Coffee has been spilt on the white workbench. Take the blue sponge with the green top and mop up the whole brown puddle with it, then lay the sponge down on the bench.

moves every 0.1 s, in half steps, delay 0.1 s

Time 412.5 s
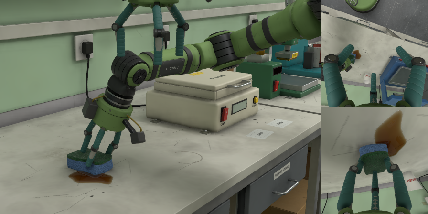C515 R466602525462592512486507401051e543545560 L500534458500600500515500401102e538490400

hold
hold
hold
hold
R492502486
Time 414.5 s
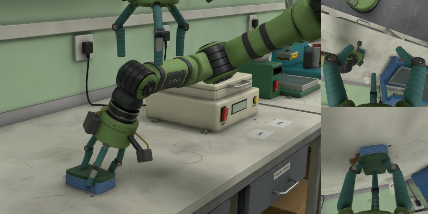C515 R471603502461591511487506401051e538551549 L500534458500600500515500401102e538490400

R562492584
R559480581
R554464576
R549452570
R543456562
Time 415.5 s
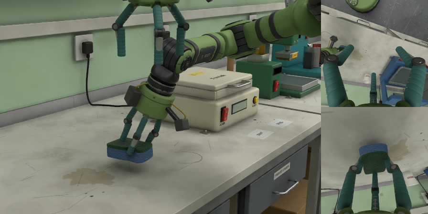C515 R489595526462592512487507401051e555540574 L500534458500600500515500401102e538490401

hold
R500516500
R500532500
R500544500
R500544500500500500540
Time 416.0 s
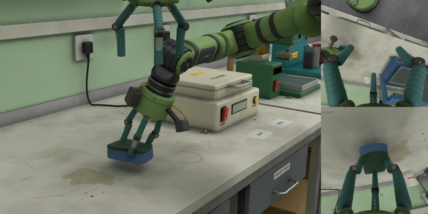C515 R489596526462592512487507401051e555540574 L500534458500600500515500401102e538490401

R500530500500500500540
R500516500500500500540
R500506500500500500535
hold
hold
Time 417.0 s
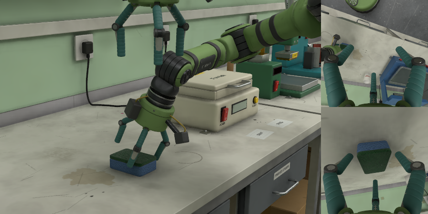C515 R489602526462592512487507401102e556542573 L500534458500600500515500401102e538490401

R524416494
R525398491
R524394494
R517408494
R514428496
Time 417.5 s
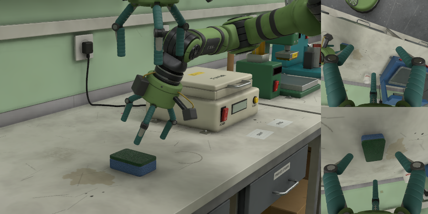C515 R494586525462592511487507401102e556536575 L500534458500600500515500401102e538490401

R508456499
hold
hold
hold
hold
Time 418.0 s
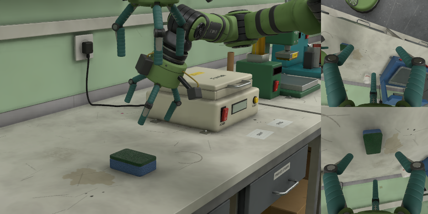C515 R495577524462592512487507401102e555533576 L500534458500600500515500401102e538490401

hold
hold
hold
hold
hold
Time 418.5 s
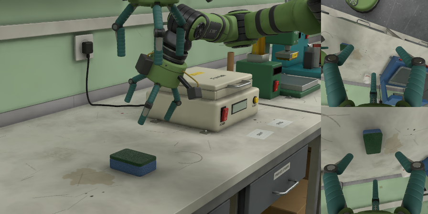C515 R495577525462592512487507401102e555533576 L500534458500600500514500401102e538490401

hold
hold
hold
hold
hold
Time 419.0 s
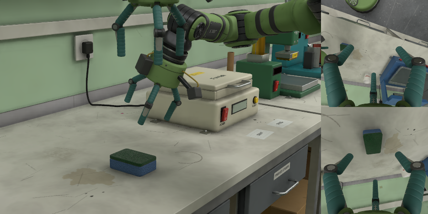C515 R495577524462592512487507401102e555533576 L500534458500600500515500401102e538490401

hold
hold
hold
hold
hold
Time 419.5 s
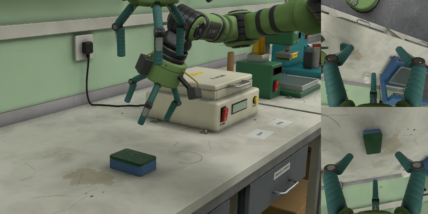C515 R495577524462592512487507401102e555533576 L500534458500600500515500401102e538490401

done
